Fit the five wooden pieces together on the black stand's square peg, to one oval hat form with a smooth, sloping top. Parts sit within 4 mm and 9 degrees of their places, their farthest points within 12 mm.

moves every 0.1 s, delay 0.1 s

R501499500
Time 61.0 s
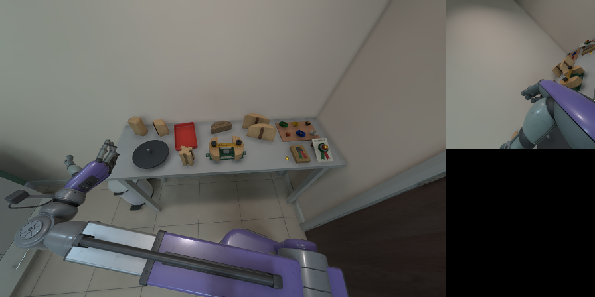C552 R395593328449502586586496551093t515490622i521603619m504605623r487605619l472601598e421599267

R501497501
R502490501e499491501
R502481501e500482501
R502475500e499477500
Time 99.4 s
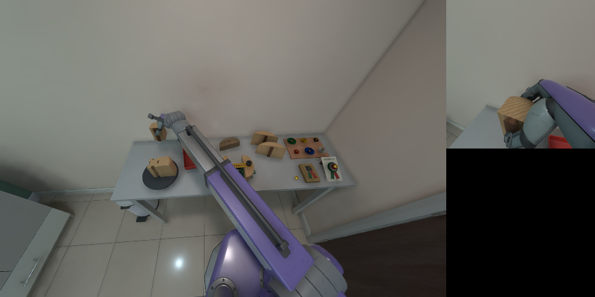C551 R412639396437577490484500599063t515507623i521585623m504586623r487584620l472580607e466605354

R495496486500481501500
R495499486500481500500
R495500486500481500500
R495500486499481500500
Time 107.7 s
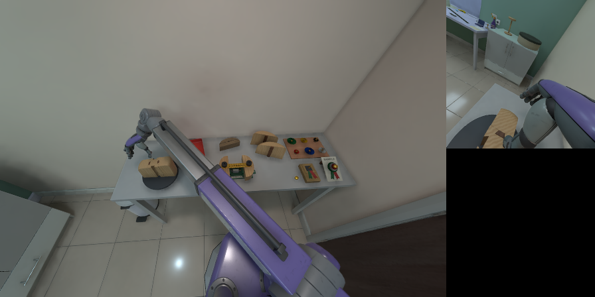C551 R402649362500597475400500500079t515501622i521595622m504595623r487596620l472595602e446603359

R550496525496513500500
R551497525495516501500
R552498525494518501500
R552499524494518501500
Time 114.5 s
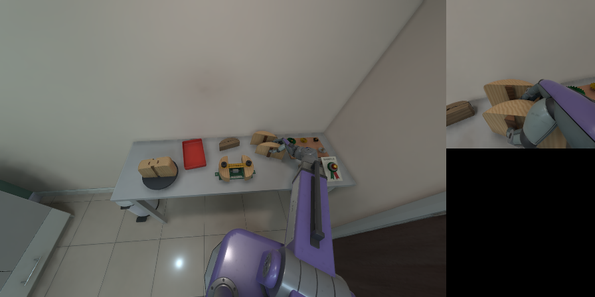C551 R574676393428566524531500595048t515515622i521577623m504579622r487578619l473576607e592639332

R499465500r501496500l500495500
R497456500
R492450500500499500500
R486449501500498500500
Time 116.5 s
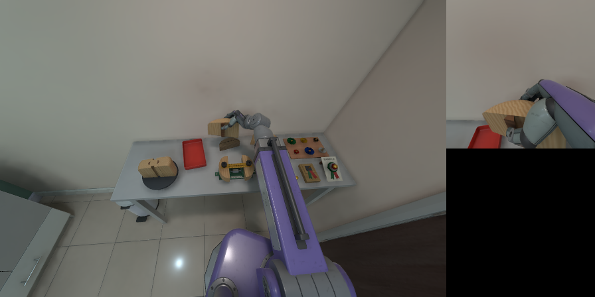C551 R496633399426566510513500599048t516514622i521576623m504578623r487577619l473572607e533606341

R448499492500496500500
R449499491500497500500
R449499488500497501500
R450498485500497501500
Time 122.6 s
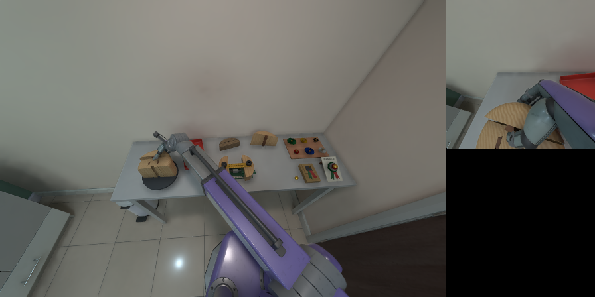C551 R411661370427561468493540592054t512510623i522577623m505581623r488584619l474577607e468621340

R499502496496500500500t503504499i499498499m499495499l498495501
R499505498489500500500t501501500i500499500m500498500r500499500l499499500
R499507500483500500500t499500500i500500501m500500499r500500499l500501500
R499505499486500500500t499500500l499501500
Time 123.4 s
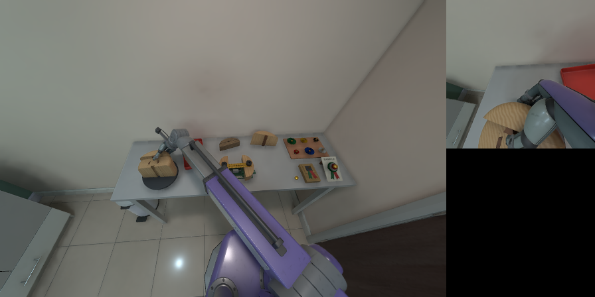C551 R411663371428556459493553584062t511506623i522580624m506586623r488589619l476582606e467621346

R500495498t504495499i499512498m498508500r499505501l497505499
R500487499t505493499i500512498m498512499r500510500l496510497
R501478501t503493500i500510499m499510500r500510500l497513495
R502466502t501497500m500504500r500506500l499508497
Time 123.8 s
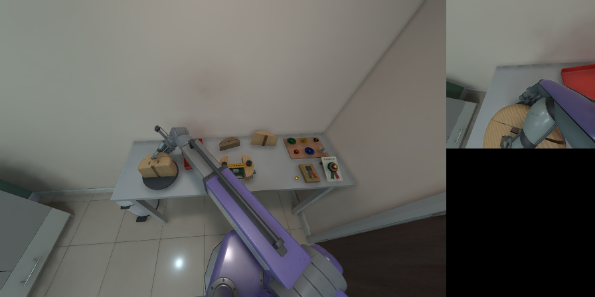C551 R411658371428555458493554584082t516498622i521593622m504597623r487599619l472593603e467617347

R506461503t499501500i500502500m500499500r501500500l500503499
R523472508501499499500t499503500m500497500r500497500
R541489513502498497500r500496500l500499501
R550499516503497494500r500497500
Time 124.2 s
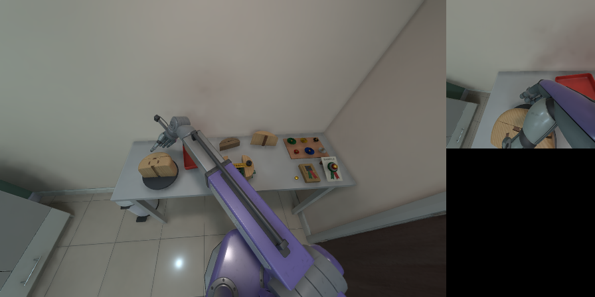C551 R420647374429557458493553584081t515500622i521595622m504596623r487598619l472595602e474607350

R550501515505495491500m500499500r500497500
R550502515506494487500
R549502515507494485500
R548502515507494485500
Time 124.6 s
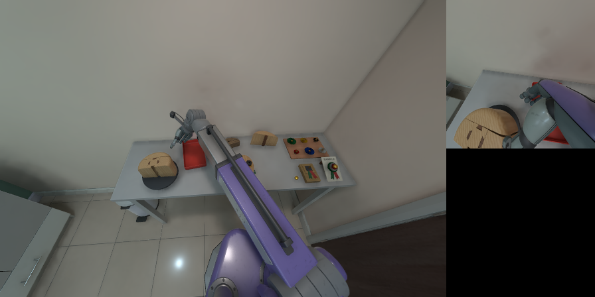C551 R442649381444571459496547588080t515500622i521595622m504595623r488596620l472595602e486604354

R549502514508493485500
R550503515508494484500
R549503515507495484500
R549503515507495483500
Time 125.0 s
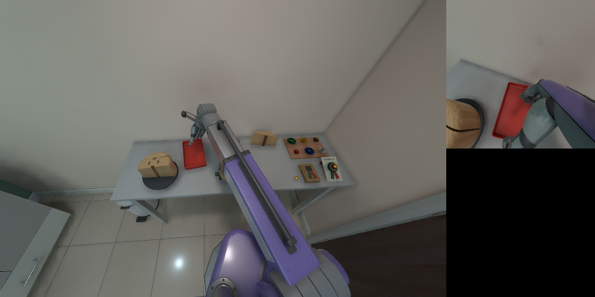C551 R463650387464586463498539592080t515500622i521595622m504595623r487595620l472595602e496601357

R550503514507495483500
R549504514507495483500
R549504514507496483500
R548503514507497482500
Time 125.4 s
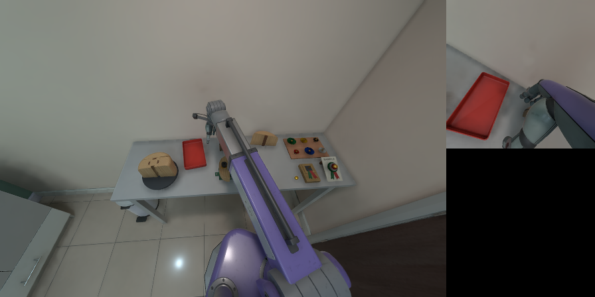C551 R485652393489595470500530595080t515500622i521595622m504595623r487595620l472595602e504600358

R549503514507497482500
R549504515507497482500
R549505515507498482500
R549505514507498482500
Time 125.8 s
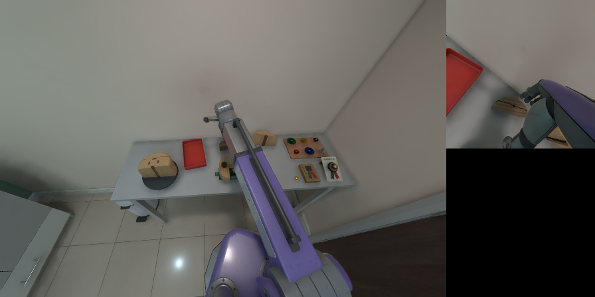C551 R507654400514597479503521598080t515500622i521595622m504595623r487595620l472595602e510602359

R549505514507498482500
R548504514507499482500
R548504514506500481500
R549505515506500481500
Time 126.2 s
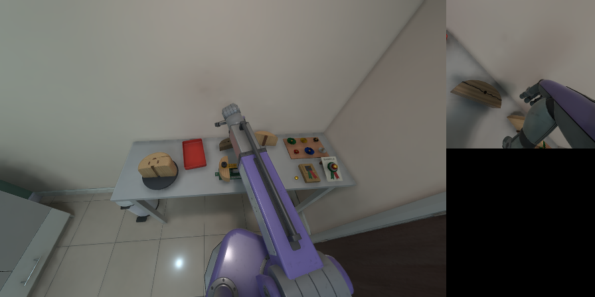C551 R529656406539591487506511599080t515500622i521595622m504595623r487595620l472595602e517608361

R548506515506500482500
R549506514505500483500
R549505514505500486500
R546505514504500490500
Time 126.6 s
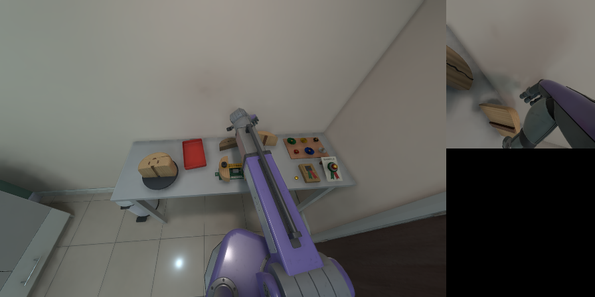C551 R550658413559580493508503600080t515500622i521595622m504595623r487595620l472595602e526615363

R542505513502500493500
R529506509501500496500
R516508504
R507506501
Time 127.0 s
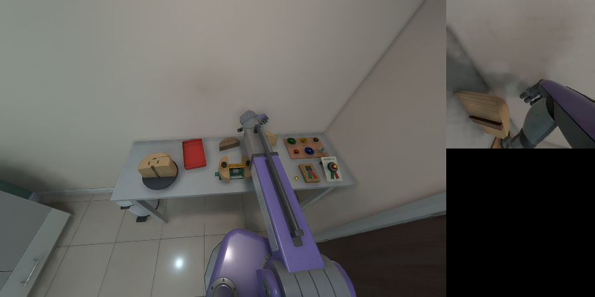C551 R563661417564577494509501600080t515500622i521595622m504595623r487595620l472595602e534620367

R503503500
hold
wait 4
R500499498
hold
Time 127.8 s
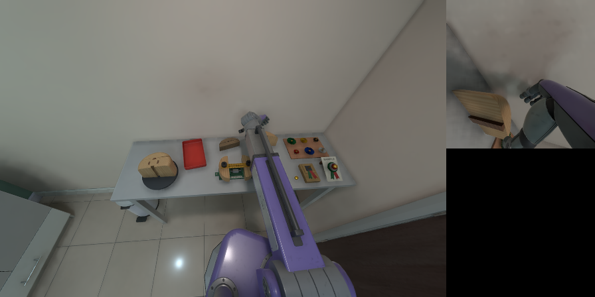C551 R564662417564576494508500600080t515500622i521595622m504595623r487595620l472595602e535621366

R500499499
hold
hold
R503509499
R506520499
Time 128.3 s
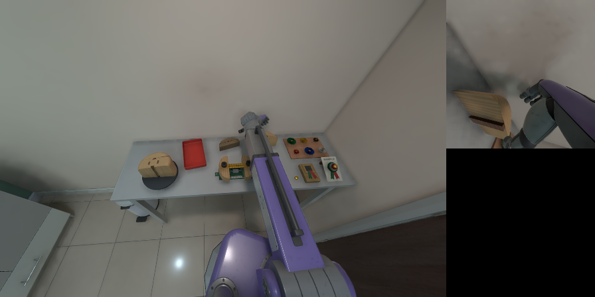C551 R564664417564576494508500600080t515500622i521595622m504595623r487595620l472595602e535622367

R507526499
R506525499
R505523498
R504517498
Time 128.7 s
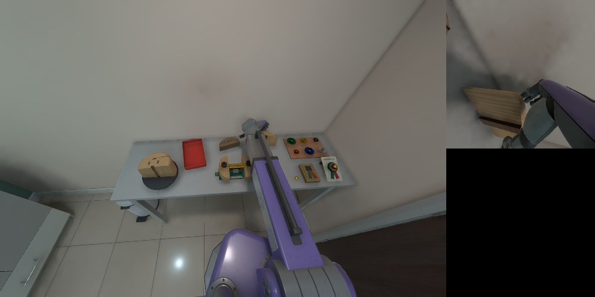C551 R566675417564576494508500600080t515500622i521595622m504595623r487595620l472595602e537631366

R503509499
hold
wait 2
Rt500504500i500497501m500496500r500497500l500497501
Rt500507500i500493501m500493500r500493500l500494502
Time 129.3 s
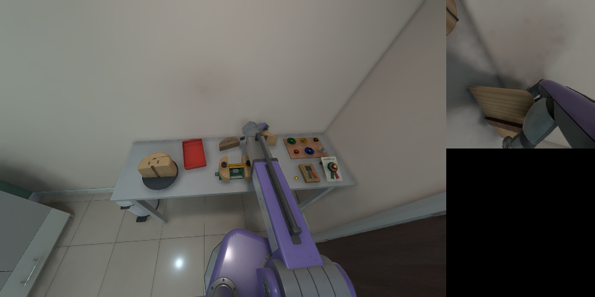C551 R567678417564576494508500600080t515500622i521595622m504595623r487595620l472595602e537633366

Rt500510500i500490501m500490500r500490500l500492503
Rt500511500i500489501m500489500r500489500
Rt500509500i500490500m500489500r500489500l500495502
Rt500507500m500489500r500489500l501494502
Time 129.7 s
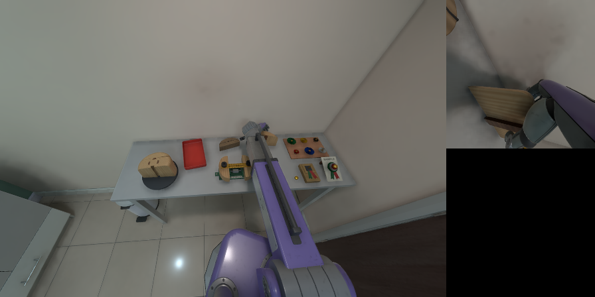C551 R567678417564576494508500600057t515511622i521584623m504583623r488584620l472587605e537633366

Rt500505500i500495500m500495500r500495500l501492502
Rt500499500m500499500r500495500l500492502
Rt501511499i500492500m500497499l500494501
Rt502523495i499486499m500493498
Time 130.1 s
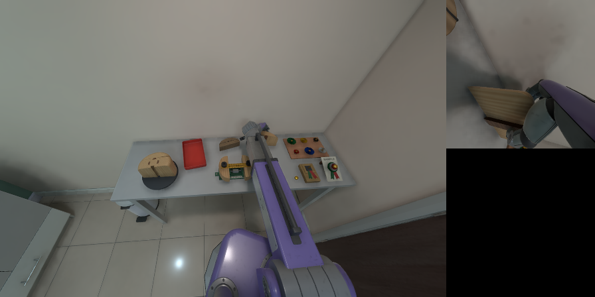C551 R567678417564576494508500600052t515512622i521579623m504579623r488576620l472578607e537633367

R501494499t502527494i499485498m500492498
R501485499t502528492i499480497m500488497r500495499l500499500
R500472498501499500500t502529492m500487498l500496500
R498460498501497500500i500479497l500495500
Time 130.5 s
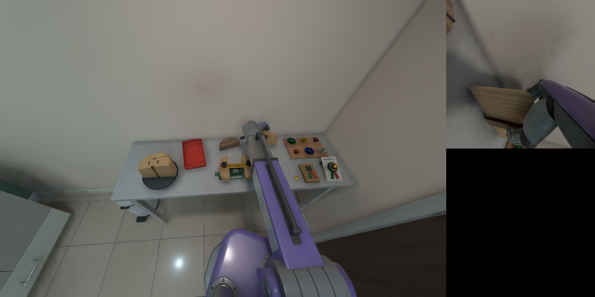C551 R567674416564576494508500600048t516515622i521578623m504578623r487574619l473575607e537628366

R494454496500493500500t501529492
R491451495500488500500
R489456493500485500500
R487463492500484500500
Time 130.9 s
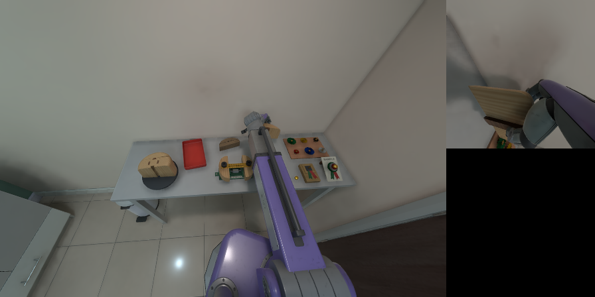C551 R564654416564577503495500600048t516514622i521577623m504577623r487573619l473571607e538612360

R488474494500487500500
R491483495500490500500t500530491i499481497m501489497
R495490497501494500500
hold
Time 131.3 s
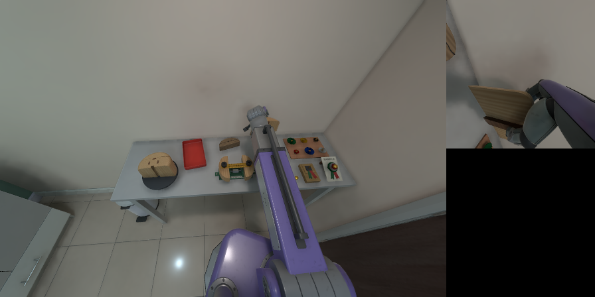C551 R559645414563576515477500597048t516514622i521578623m504577623r487573619l473571607e538606355

hold
hold
hold
R496494496500496501500
R490488494500491501500t499529491
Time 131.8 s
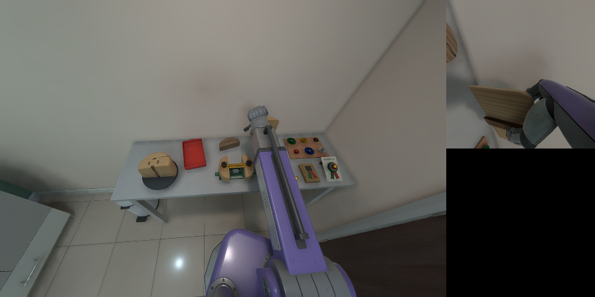C551 R558644414562576516476500597048t516515622i521578623m504577623r487573619l473571607e539605354

R484484492500487500500
R479483490500484500500
R474484488500482500500
R472486488500481500500
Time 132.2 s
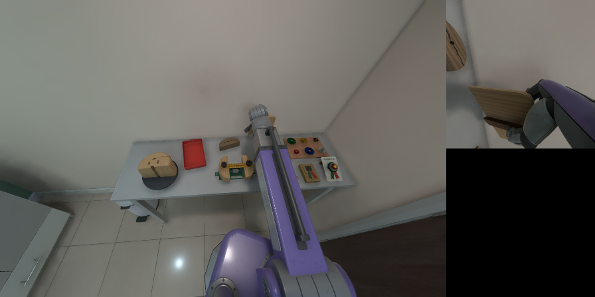C551 R550638411558577528456500590048t515515622i521578623m504577624r487573619l473571607e538600347

R471490488500481500500
R471493488500481501500
R470496487500480501500
R470498487500480501500
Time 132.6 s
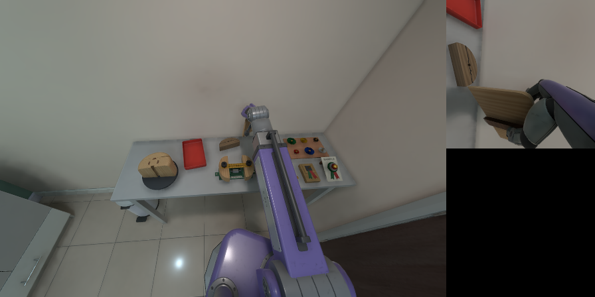C551 R537635407548576543433500574048t515515622i521578623m504577624r487573619l473571607e536598341

R470499487500481500500
R470499487500481500500
R470499487499481501500
R471499487499481501500
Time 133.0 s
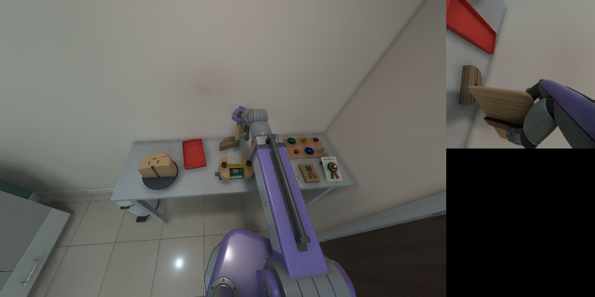C551 R523634402534576555415500552048t515515622i521578623m504577624r487573619l473571607e534598338

R471499487500481501500
R471499487500481501500
R470500486499480500500
R471500486499480500500
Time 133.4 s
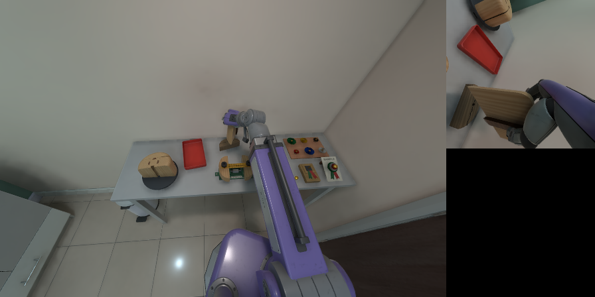C551 R510634397517576562404500527048t515515622i521578623m504577624r487573619l473571607e532598337

R471499486500481501500t499529492r501498500
R471499486500481501500
R471500486499480500500
R472500486499481500500
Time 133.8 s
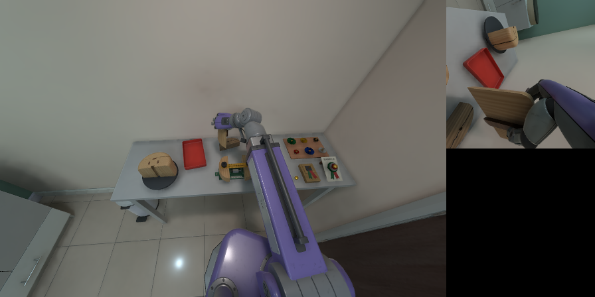C551 R496634392499576565400500498048t514515622i521577623m504577624r488574620l473571607e529598339

R472499486499481500500t500527492i499482497r500496500
R472499485499481501500
R472500485500480501500t500526493i499483498
R472500485500481500500r501496499
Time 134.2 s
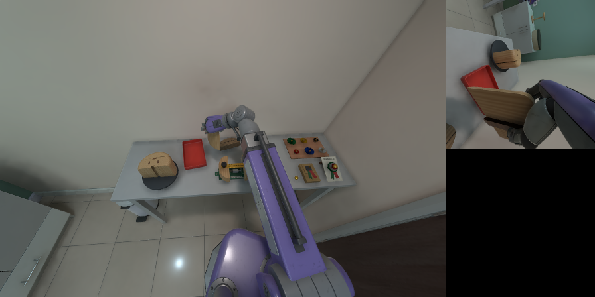C551 R483634386481576562405500470048t514515622i521577623m504577624r487573620l473571607e523598343

R473499485499481500500r501495499
R473499485499481500500m500489497
R473499485500480500500t500524493r500497499
R472499484500480500500t500523494i500485498m500490497
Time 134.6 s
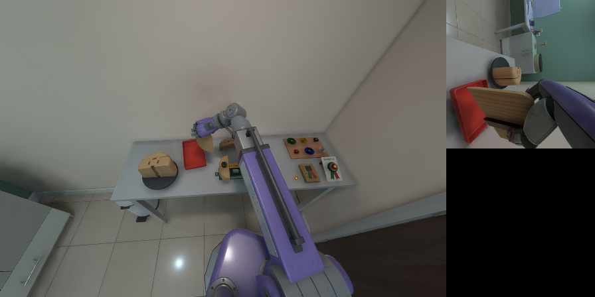C551 R470634380465577554417500445048t514515622i521578623m504577623r488573620l473571607e516598347

R472499484499481501500t500521495i500486498
R473499484499481501500t500520495r500498500
R474498483500481500500t501524494i499484498
R474498483500481500500t501529491i499482497m500489497r501497500
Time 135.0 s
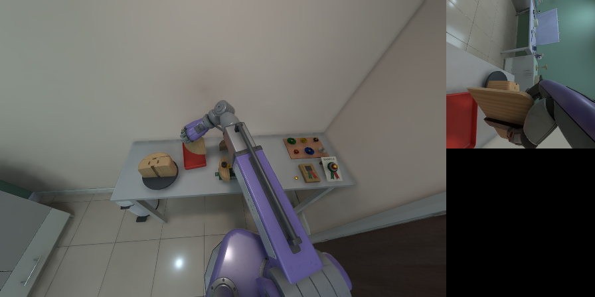C551 R458635373451576541436500423048t514514622i521577623m504577623r487574619l473571607e505597352

R473499483500481500500t502530491i499481497m501488497
R473499483499481500500r501496499
R473499483499481500500
R473499483500481500500m500488497
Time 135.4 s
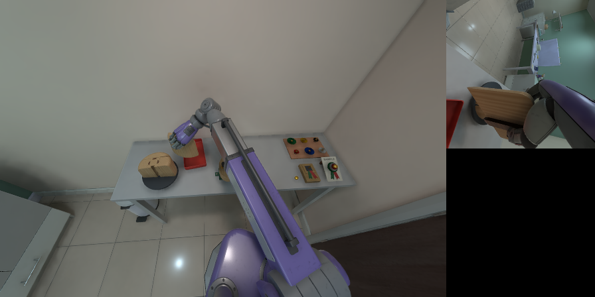C551 R445634365441577526460500408048t515515622i521577623m504577623r488573620l473571607e492597357

R473499482500481500500
R471498481500481500500
R466498479500482501500
R461499476500483501500
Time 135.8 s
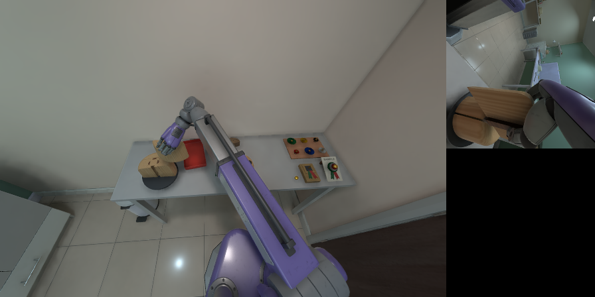C551 R432634357437577508487500401048t515515622i521577623m504577623r488573619l473571607e475597359

R461499474500487500500
R463499475500492500500
R474502482500496500500
R485505490
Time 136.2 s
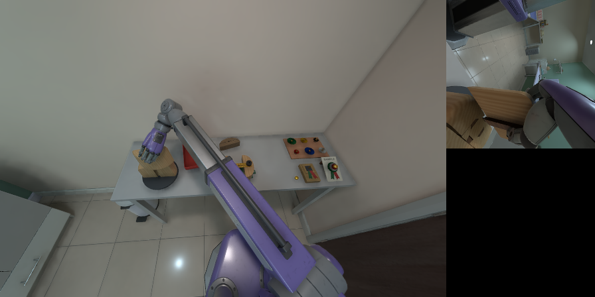C551 R416635347436577498504500400048t515515622i521577623m504577623r488573619l473571607e458597355

R495504496r500497500
R500502498
hold
hold
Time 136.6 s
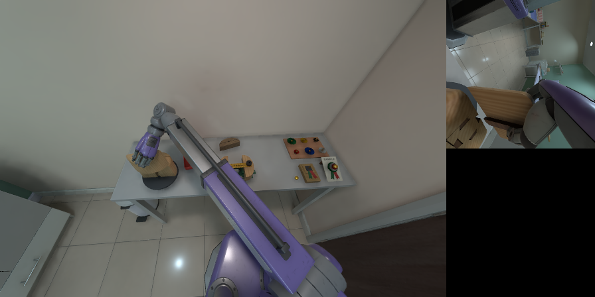C551 R413637345436577497505500400048t515515622i521577623m504577623r488573620l473571607e457599354

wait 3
R502499501
hold
hold
R501498499
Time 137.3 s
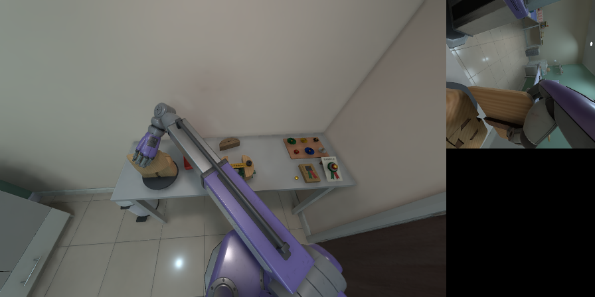C551 R413637345436577497505500400048t515515622i521577623m504577623r488573620l473571607e457599355

hold
R501499499
R500503498500500501500
R499508497500500502500
R500511498
R501511499
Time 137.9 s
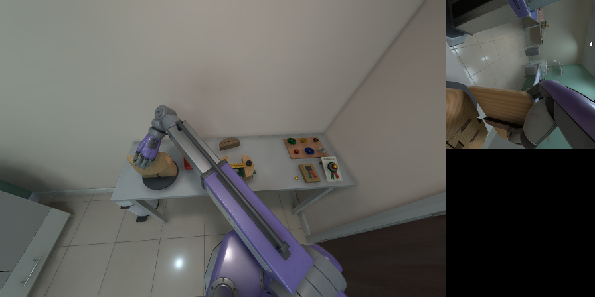C551 R413640344435576497505500400048t515515622i521577623m504577623r488573620l473571607e457602354

R501511500
R501511499
R501513499
R501514500
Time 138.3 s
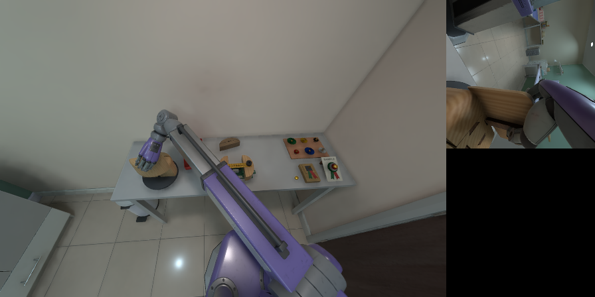C551 R413646344435576497505500400048t515515622i521577623m504577623r488573620l473571607e457607354

R501516500
R501518500
R501515499
R501511499501499500500
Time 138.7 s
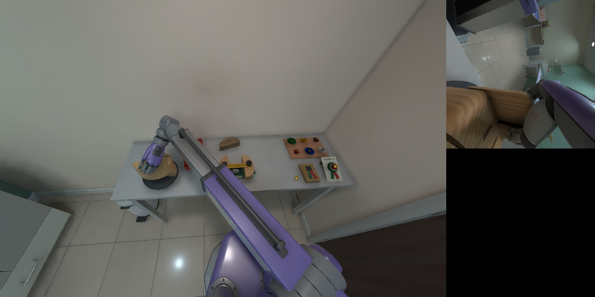C551 R413654344435576497505500400048t515515622i521577623m504577623r488573620l473571607e457613354

hold
R501501500
hold
hold
R501501499t501526493i499483498
